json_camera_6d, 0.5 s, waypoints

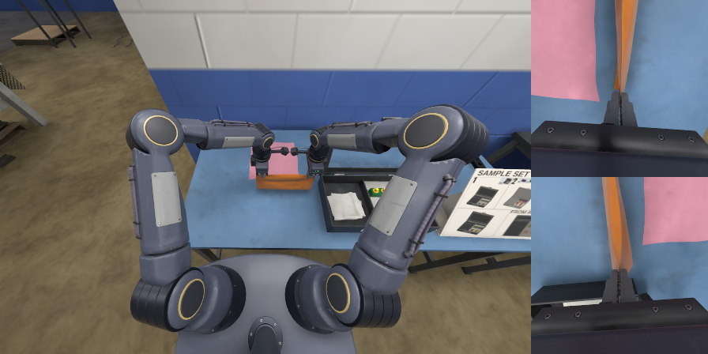R 193 -9 776, 0 56 83, 1 -83 56, 2. L -13 -11 777, 0 56 83, -1 83 -56, 2. Base. Head 0 54. Camera 744, 0 -58 -81
{"right": {"position": [0.193, -0.009, 0.776], "rotation": [-1.000, -0.008, 0.002, 0.008, -0.829, 0.559], "gripper": 0.002}, "left": {"position": [-0.013, -0.011, 0.777], "rotation": [1.000, 0.004, -0.005, -0.006, 0.829, -0.559], "gripper": 0.002}, "base": [0.000, 0.000, 0.000], "head": [0.000, 0.949]}

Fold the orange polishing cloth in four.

{"right": {"position": [0.192, 0.020, 0.778], "rotation": [-1.000, -0.006, 0.009, 0.009, -0.860, 0.510], "gripper": 0.000}, "left": {"position": [-0.013, 0.019, 0.777], "rotation": [1.000, 0.005, -0.003, -0.006, 0.859, -0.512], "gripper": 0.000}, "base": [0.000, 0.000, 0.000], "head": [-0.002, 0.948]}
